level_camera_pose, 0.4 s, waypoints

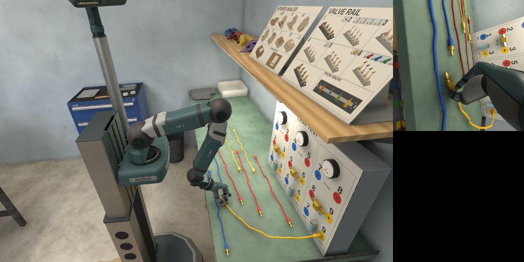R 96 894 751, 29 87 -40, 82 -1 57, 0, tips 15 36 125, 16 56 127, 6 43 74. Base. Camera 909, -3 52 86, 100 6 0
R524724438529587460582499557000t500500500i500500500m500500500 B500500500

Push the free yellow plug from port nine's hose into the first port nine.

R526724438507597478596500529000t501507498i502489497
